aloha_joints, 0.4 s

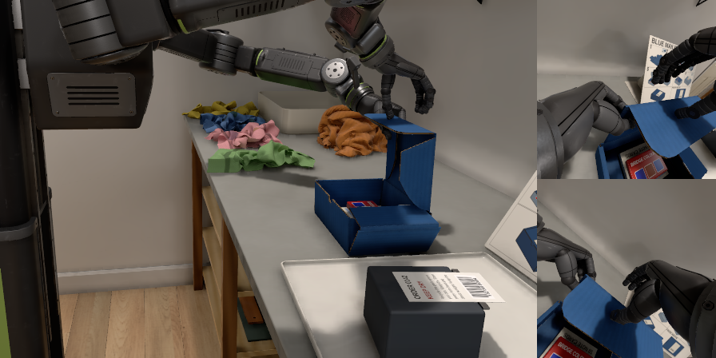R joints 106 13 -110 93 56 -67 91, 593 30 229, 17 1 -98, 98 2 17, 46, tips 12 9 105, 18 68 105, 3 68 105, -10 68 102, -23 70 92. L joints 69 45 -80 86 109 -29 35, 597 76 172, -17 -83 -53, -98 13 12, 1, tips 10 -30 104, 16 -43 104, 4 -44 103, -10 -45 102, -23 -43 92. Torso joints 725. Base. Camera 120 -913 390, 21 94 -28, 98 -21 3
[1.198, 0.787, -1.390, 1.503, 1.911, -0.506, 0.617, 0.01, 0.010, -0.030, 0.104, 0.016, -0.043, 0.104, 0.004, -0.044, 0.103, -0.010, -0.045, 0.102, -0.023, -0.043, 0.092, 1.852, 0.224, -1.914, 1.621, 0.976, -1.172, 1.594, 0.57, 0.012, 0.009, 0.105, 0.018, 0.068, 0.105, 0.003, 0.068, 0.105, -0.010, 0.068, 0.102, -0.023, 0.070, 0.092, 0.725, 0.000, 0.000, 0.000]

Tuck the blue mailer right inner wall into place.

[1.197, 0.785, -1.389, 1.496, 1.913, -0.508, 0.614, 0.00, 0.015, -0.064, 0.086, 0.016, -0.033, 0.099, 0.004, -0.036, 0.099, -0.010, -0.043, 0.102, -0.023, -0.043, 0.092, 1.848, 0.221, -1.917, 1.620, 0.969, -1.171, 1.599, 0.69, 0.012, 0.000, 0.105, 0.018, 0.068, 0.105, 0.003, 0.068, 0.105, -0.010, 0.068, 0.102, -0.023, 0.069, 0.092, 0.725, 0.000, 0.000, 0.000]
